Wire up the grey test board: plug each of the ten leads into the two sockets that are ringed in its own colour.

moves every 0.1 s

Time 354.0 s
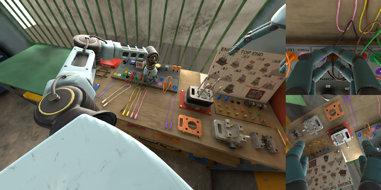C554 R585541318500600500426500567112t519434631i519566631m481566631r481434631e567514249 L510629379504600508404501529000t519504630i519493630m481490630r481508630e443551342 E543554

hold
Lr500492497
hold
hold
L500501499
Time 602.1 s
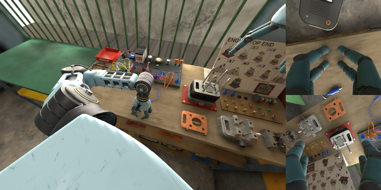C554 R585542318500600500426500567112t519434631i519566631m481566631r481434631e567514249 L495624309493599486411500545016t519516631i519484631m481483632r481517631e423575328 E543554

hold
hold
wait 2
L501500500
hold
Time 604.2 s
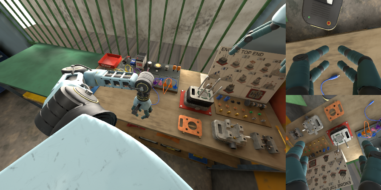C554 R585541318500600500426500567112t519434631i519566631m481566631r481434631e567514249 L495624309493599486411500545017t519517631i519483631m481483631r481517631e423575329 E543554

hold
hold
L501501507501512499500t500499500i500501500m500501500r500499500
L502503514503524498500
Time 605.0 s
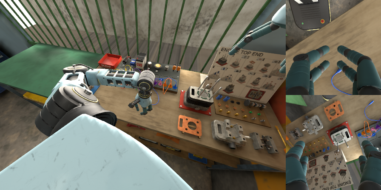C554 R585541318500600500426500567112t519434631i519566631m481566631r481434631e567514249 L496626318492599493438500579015t519516631i519484631m481484631r481516631e424574329 E543554

L505505525503537496500
L505505526503537496500
L506505526502537496500
L507505526501537496500
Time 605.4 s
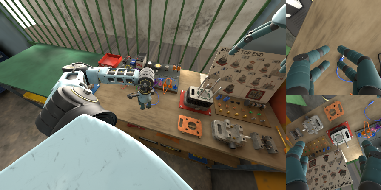C554 R585541318500600500426500567112t519434631i519566631m481566631r481434631e567514249 L498628327495600498477500597015t519516631i519484631m481484631r481516631e424573330 E543554

L506504523501533496500
L505503518501527496500
L503501511501517497500
hold
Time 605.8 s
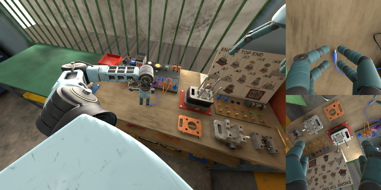C554 R585541318500600500426500567112t519434631i519566631m481566631r481434631e567514248 L500630334499600500510500600015t519516631i519484631m481484631r481516631e424572330 E543554

hold
hold
hold
L503512498500495500500
L505524498500491500500
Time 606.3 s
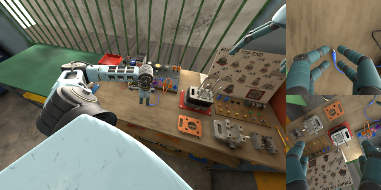C554 R585541318500600500426500567112t519434631i519566631m481566631r481434631e567514249 L500630335500600500512500599015t519516631i519484631m481484631r481516631e424572330 E543554

L505529498
L503524499
L501517499
L500512498
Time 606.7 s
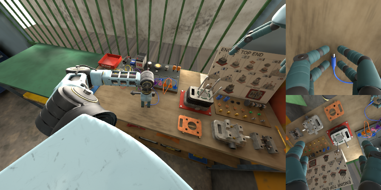C554 R585541318500600500426500567112t519434631i519566631m481566631r481434631e567514248 L501639334499600500504500600015t519516631i519484631m481484631r481516631e426576329 E543554

hold
hold
L500503499t500494500i500505500m500505500r500495500
hold
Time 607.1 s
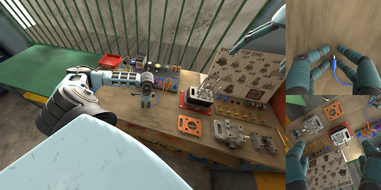C554 R585541318500600500426500567112t519434631i519566631m481566631r481434631e567514249 L502640335500600500504500600013t519515631i519485631m481485631r481516631e426577330 E543554

Lt500494500i500506500m500505500r500495500
Lt500494500i500506500m500505500r500495500
Lt500494500i500506500m500505500r500495500
Li500506500m500501500r500499500
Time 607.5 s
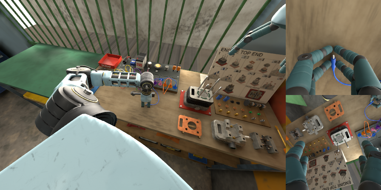C554 R585541318500600500426500567112t519434631i519566631m481566631r481434631e567514249 L502640335500600500504500600000t519507631i519491631m481488632r481512632e426576330 E543554

Lt500498498i500503498m500505498r500495498
Lt500497498i500506497m500508497r500492497
Lr500492497
hold
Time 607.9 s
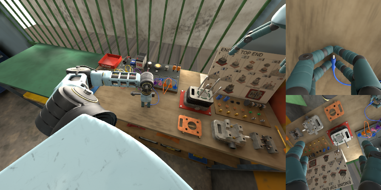C554 R585541318500600500426500567112t519434631i519566631m481566631r481434631e567514249 L502640335500600500504500600000t519506631i519493631m481489631r481511631e426576330 E543554

hold
L500500499
L500497499
L500494499
L497491499500499501500t500498499i500503498m500505498r500495498
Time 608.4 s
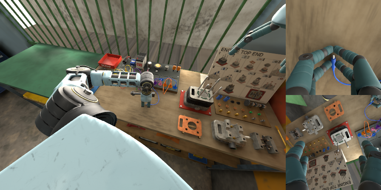C554 R585541318500600500426500567112t519434631i519566631m481566631r481434631e567514249 L502640335500600500504500600000t519506631i519493631m481489631r481511631e426576329 E543554

L484488503500496501500
L468487507500493500500
L456490511500491500500
L451494512500490500500
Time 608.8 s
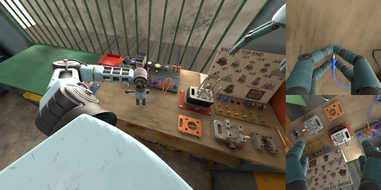C554 R585541318500600500426500567112t519434631i519566631m481566631r481434631e567514249 L491636337500600500497500600000t519506631i519493630m481489631r481511631e419568328 E543554

L450497512500490501500
L450499512500490500500
L450501513500490500500
L451504512500490500500
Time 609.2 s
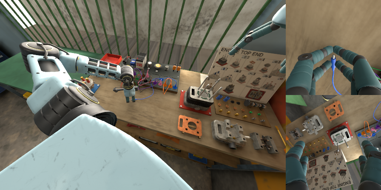C554 R585541318500600500426500567112t519434631i519566631m481566631r481434631e567514249 L475636342500600500485500599000t519506631i519493630m481489631r481511631e410549324 E543554

L458507511500492501500
L466511508500493501500
L480510505
L490508501
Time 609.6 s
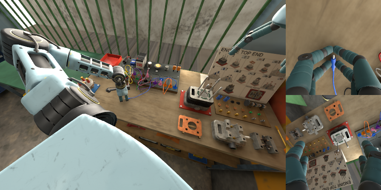C554 R586541318500600500426500567112t519434631i519566631m481566631r481434631e568514249 L464640345499600500477500597000t519506631i519493630m481489631r481511631e408539321 E543554

hold
hold
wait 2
L500501499t500501500i500501500m500503499r500497499
Lt500506500i500495500m500498499r500501499
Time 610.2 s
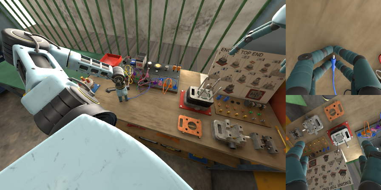C554 R586541318500600500426500567112t519434631i519566631m481566631r481434631e568514249 L464640345499600500477500597000t519506631i519493630m481489631r481511631e408539321 E543554

Lt500509501i500492501m500495500r500505500
Lt500508500m500495500
Lm500495501r500505501
Lt500504500i500496500r500504500
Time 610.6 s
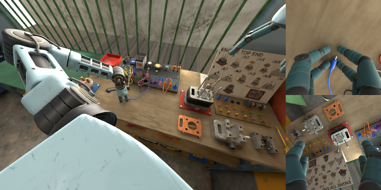C554 R585541318500600500426500567112t519434631i519566631m481566631r481434631e567514249 L464641345499600500477500597012t519515631i519487631m481485631r481514631e408539321 E543554

Lt500502500i500496500m500496501r500504501
Lr500504501
Lt500499500
Lt500499500i500500501m500496501
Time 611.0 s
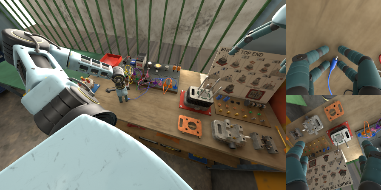C554 R585541318500600500426500567112t519434631i519566631m481566631r481434631e567514249 L464640345499600500477500597017t519516631i519483631m481485631r481516631e408539321 E543554

Li500501500r500503501
hold
L500497499
L500491499
L502477499499501504500
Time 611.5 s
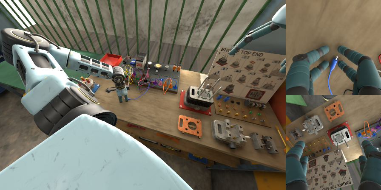C554 R585541318500600500426500567112t519434631i519566631m481566631r481434631e567514249 L464640345499600500477500597016t519516631i519484631m481482631r481518631e408539321 E543554

L505460499498503511500m500501500r500499500
L510455499496506520500t500499500i500503499m500504499r500496499
L514462500495509529500t500492497i500513495m500514495r500485495
L515475500495509532500t500498499i500504499m500505498r500494498
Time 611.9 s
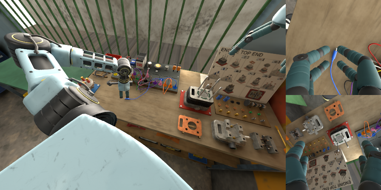C554 R586541318500600500426500567112t519434631i519566631m481566631r481434631e568514249 L466628345485599497482500598013t519515631i519485630m481484631r481516631e409545324 E543554

L513486500496508529500t500491497i500513495m500514494r500486494e538584521
L512493499498506523500t500500501i500500501m500501500r500499500e541554518
L512497497498506520500t500493498i500511496m500511496r500489496e540517522
L512498496499506519500t500504502i500493503m500494503r500507503e542493526
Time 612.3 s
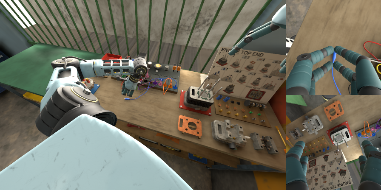C554 R585541318500600500426500567112t519434631i519566631m481566631r481434631e568514248 L470624345453588495491501600000t519509629i519495628m481493628r481506628e421566330 E543554

L512499498499506521500m500494503r500507503e548477529
L511500500500506523500e553473527
L510501501500507524500e561472524
L510502500501507524500i500498501e563477518
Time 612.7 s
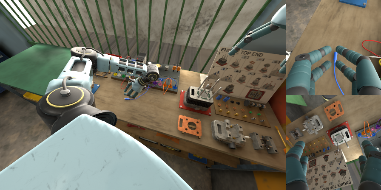C554 R585542318500600500426500567112t519434631i519566631m481566631r481434631e568513248 L473624345432573498499501600008t519512631i519488630m481488631r481512631e438559339 E543554

L510502500501507524500e564482512
L508501500502505518500e549489506
Le528495502
L501500499
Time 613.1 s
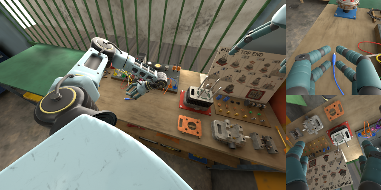C554 R585542318500600500426500567112t519434631i519566631m481566631r481434631e567513248 L475624345417556504505500600009t519512631i519487631m481487631r481513631e455554343 E543554

hold
L499500498
hold
L500505498500501503500e509501500
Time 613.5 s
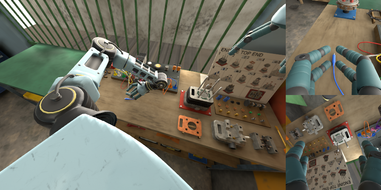C554 R585542318500600500426500567112t519434631i519566631m481566631r481434631e568513248 L476625345417556504505500600009t519512631i519487631m481487631r481513631e456554343 E543554

L498519498500502510500e527509498
Re499503502 L496530498501503517500e540518495
L495533499502502521500e547527491
L496528499502501521500e545528488
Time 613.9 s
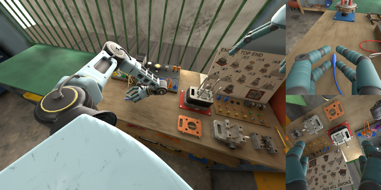C554 R585542318500600500426500567112t519434631i519566631m481566631r481434631e568514248 L475631345411545506507500600009t519512631i519487631m481487631r481513631e466559341 E543554

L497519499502501517500e537521488
L498510498501501512500e528514490
L499504498
hold
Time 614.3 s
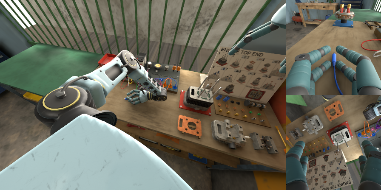C554 R585542318500600500426500567112t519434631i519566631m481566631r481434631e567513248 L473637345404526507508500600009t519512631i519487631m481487631r481513631e476565338 E543554

hold
hold
hold
L500499499
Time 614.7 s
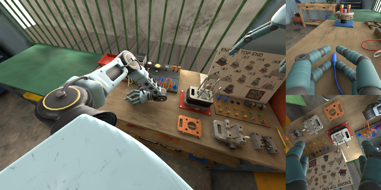C554 R585542318500600500426500567112t519434631i519566631m481566631r481434631e567513248 L473637345404526508508500600009t519512631i519487631m481487631r481513631e476565338 E543554

hold
L500500499
Lt500496500i500505500m500504500r500496500
hold
